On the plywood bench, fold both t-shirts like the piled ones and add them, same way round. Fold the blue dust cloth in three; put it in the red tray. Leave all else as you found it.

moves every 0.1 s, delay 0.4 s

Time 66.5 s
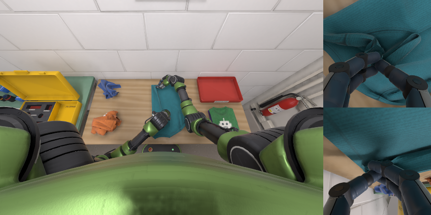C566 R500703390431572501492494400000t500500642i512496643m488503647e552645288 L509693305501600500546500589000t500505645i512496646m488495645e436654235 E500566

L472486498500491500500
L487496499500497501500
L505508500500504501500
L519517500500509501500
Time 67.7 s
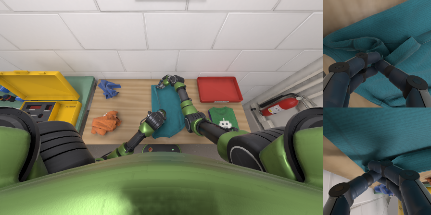C566 R500703390431572501492494400000t500500642i512496643m488503647e552645288 L505694305499600500546500589000t500505645i512496646m488495645e434653232 E500566

hold
hold
L500500499
hold
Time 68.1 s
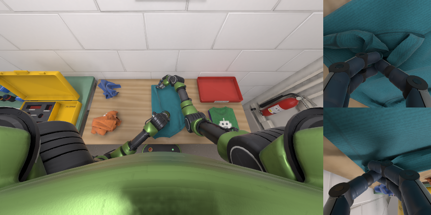C566 R500704390431572501492494400000t500500642i512496643m488503647e552645288 L511701306500600500551500586000t500505645i512496646m488495645e436654235 E500566

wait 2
Rt500524483i500483489 Lt500471480i500523487m500522488
Rt500514490i500492494m500483489 Lt500480487i500514491m500514492
Rt500495500i500510501m500502497 Lt500500497i500498498m500498499
Rt500480503i500522503m500515499 Lt500514500i500486500m500486501
Rt500478504i500522503m500518501 Lt500517501i500484501m500484501
Rt500481504 Lt500515502i500485502m500486502
Rm500507501 Lt500506501i500493501m500494501
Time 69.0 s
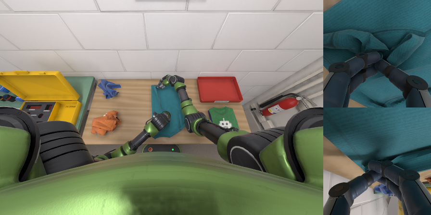C566 R500703390431572501492494400000t500500642i512497643m488503647e552645288 L512702306500600500552500586000t500505644i512495646m488495645e436654236 E500566

Rt500498500 Li500498500m500499500
Li500501500m500501500
Lt500498499i500502499m500502499
Lt500495498i500504499m500505499
